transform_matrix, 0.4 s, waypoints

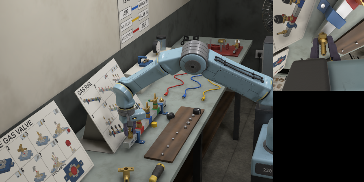R 184 -613 72, 1 -1 -100, -71 70 -1, 22. Base. Camera 1588 69 925, -84 -38 -39, -39 92 -5
matrix: -0.703 -0.711 0.007 0.184 -0.711 0.703 -0.009 -0.613 0.001 -0.011 -1.000 0.072; gripper: 0.022
base: 0.000 0.000 0.000

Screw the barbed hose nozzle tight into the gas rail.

matrix: -0.995 0.098 0.002 0.175 0.098 0.995 -0.012 -0.616 -0.003 -0.012 -1.000 0.072; gripper: 0.000
